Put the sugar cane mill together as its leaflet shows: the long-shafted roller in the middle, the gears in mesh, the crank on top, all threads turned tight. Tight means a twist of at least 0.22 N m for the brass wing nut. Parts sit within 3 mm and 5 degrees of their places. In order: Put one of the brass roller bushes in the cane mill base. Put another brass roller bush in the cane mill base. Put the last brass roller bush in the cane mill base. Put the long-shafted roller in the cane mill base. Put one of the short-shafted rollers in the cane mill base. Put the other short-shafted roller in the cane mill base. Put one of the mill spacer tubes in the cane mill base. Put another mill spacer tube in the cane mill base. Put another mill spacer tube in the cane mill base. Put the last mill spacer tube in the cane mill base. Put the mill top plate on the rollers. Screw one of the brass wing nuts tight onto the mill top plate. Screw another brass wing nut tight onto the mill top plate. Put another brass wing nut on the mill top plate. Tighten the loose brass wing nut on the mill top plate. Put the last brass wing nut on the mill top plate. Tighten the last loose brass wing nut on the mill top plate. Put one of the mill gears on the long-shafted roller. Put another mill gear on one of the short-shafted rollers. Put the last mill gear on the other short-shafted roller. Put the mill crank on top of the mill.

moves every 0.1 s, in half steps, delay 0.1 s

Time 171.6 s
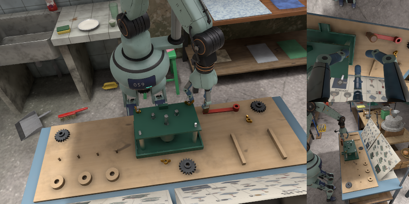C548 R533660394499600500596500474046t500468647i526515647m473515647e490547450

R474500460t500505499
R459502482t500502499
R456502506500498500500
R464500526t500496501
R482500541t500494502
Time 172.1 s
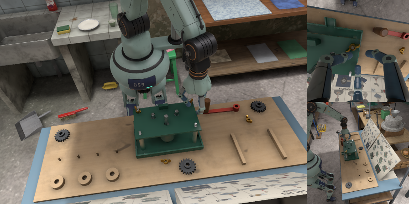C548 R525660392500600500597500474040t500476645i526515647m473515647e486545451

R506502542t500493502
R526502536t500493502
R539500516
R544500496t500499500
R536500474
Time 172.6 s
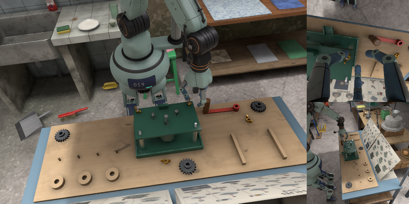C548 R531661398499600500597500475048t500465648i526515647m473515647e488545453

R518502461t500504499
R494500456t500506498
R472502460t500505499
R461500478t500505499
R456502502
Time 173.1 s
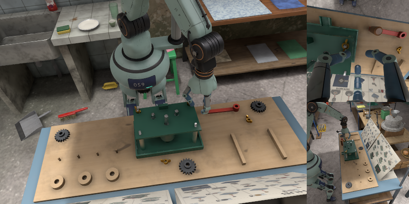C548 R529661390500600500597500474042t500474645i526515647m473515647e488547448

R464502526t500497501
R482500541
R506500544t500495502
R526500536t500495501
R539500516
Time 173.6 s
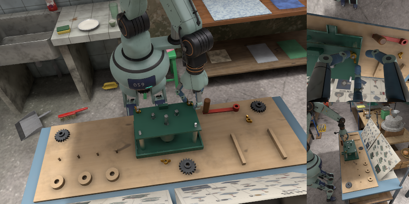C548 R526661398500600500597500475045t500469647i526515647m473515647e486544454

R542500494
R534502474
R518502461t500504499
R497500454t500506499
R474502460
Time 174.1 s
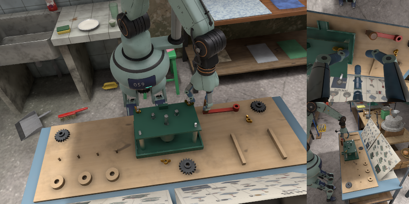C548 R533661393499600500597501474046t500467647i526515647m474515647e490548449

R459500478
R456502504
R464502528
R480500539t500496501
R490500528
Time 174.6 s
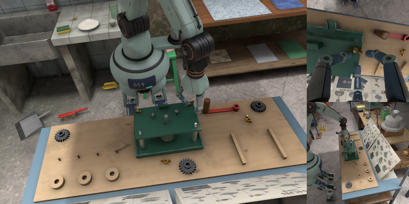C548 R524661394500600500597500474042t500473646i526515647m474515647e485545452

R497500512t500496501
Rt500497501
Rt500497501
R504500502
R515500515
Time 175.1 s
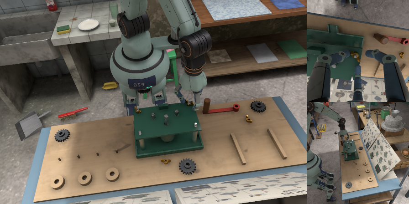C548 R524661396500600500597500475046t500468647i526515647m474515647e485544453

R529500524
R539500514t500502500
R542502496
R534502474t500504499
R518500459t500505499
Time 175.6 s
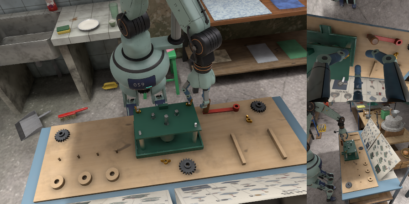C548 R532661397499600500597501474047t500466648i526515647m473515647e489546451

R494500456t500506498
R472500462
R459502482
R456502504
R464502528t500496501
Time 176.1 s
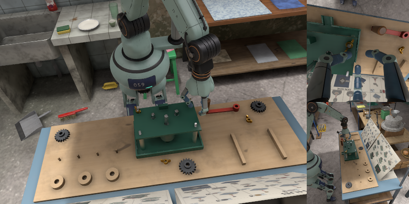C548 R526661390500600500597500474041t500475645i526515647m474515647e487547449

R480500539t500502502i494496500m506497500
R488502529t500508502i489493500m511494500
R493506514t500510501i489493500m511494500
R496508504t500502499i495497498m505497498
R496508502t500507497i491495496m509495496
